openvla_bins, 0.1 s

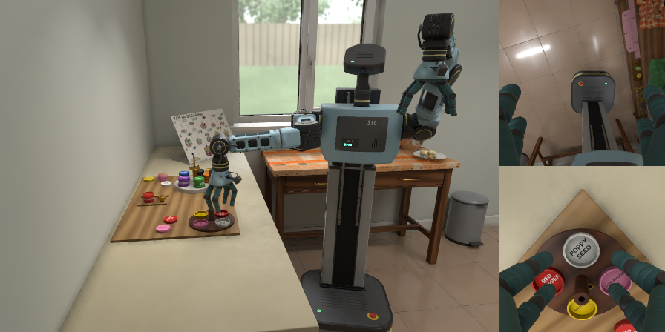R -100 139 1276, 1 95 30, -62 24 -75, 54, tips 18 -35 131, 19 35 131, -19 35 131, -19 -35 131. L 501 -159 1010, 1 95 30, -99 -4 16, 112, tips 19 66 131, 19 -66 131, -19 -66 131, -19 66 131. Base. Camera 605, 0 -95 -30

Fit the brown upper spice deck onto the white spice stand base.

128 136 131 128 128 128 123 128 128 128 128 128 128 128 128 128 128 128 128 128 128 128 128 128 128 255 128 128 128 128 128 128 128 128 128 128 128 128 128 128 128
